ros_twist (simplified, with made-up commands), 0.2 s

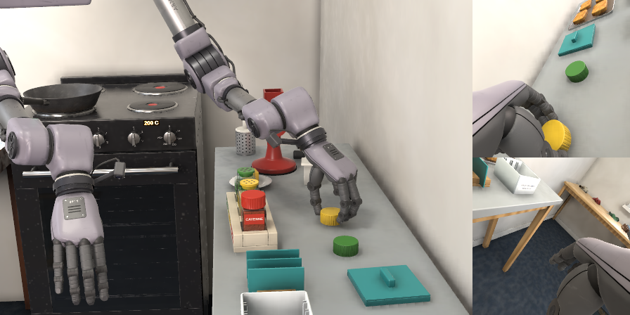R 621 41 861, 0 0 -100, 100 0 0, 96, tips 15 -12 123, 26 105 124, 5 106 125, -16 106 122, -40 102 103. L 502 515 864, 0 0 -100, -85 -53 0, 41, tips 15 -18 125, 23 -73 126, 5 -75 125, -11 -40 66, -27 -38 60. Base. Camera 1597 6 1352, -92 26 -30, 28 96 -2

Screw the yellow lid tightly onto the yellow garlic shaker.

right_twist: {linear: {x: 0.000, y: 0.000, z: 0.000}, angular: {x: 0.00, y: 0.00, z: 0.00}}
right_gripper: {position: 0.096}
right_thumb: {thumb_x: 0.000, thumb_y: 0.000, thumb_z: 0.000}
right_index: {index_x: 0.000, index_y: 0.000, index_z: 0.000}
right_middle: {middle_x: 0.000, middle_y: 0.000, middle_z: 0.000}
right_ring: {ring_x: 0.000, ring_y: 0.000, ring_z: 0.000}
right_little: {little_x: 0.000, little_y: 0.000, little_z: 0.000}
left_twist: {linear: {x: -0.007, y: -0.040, z: 0.123}, angular: {x: 0.00, y: 0.00, z: 0.31}}
left_gripper: {position: 0.024}
left_thumb: {thumb_x: 0.002, thumb_y: -0.031, thumb_z: -0.005}
left_index: {index_x: 0.000, index_y: 0.008, index_z: -0.002}
left_middle: {middle_x: 0.000, middle_y: 0.010, middle_z: -0.004}
left_ring: {ring_x: 0.001, ring_y: 0.000, ring_z: -0.009}
left_little: {little_x: 0.002, little_y: 0.001, little_z: -0.011}
cmd_vel: {linear: {x: 0.000, y: 0.000}, angular: {z: 0.00}}
